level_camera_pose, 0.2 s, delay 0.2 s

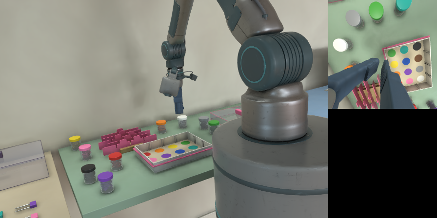R 28 351 1162, 1 100 -1, -10 -1 -99, 10. Base. Camera 482, -3 28 96, 100 10 0
R507588540501600499490499401010 B500500500

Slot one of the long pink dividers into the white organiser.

R480593544500600499518499402010
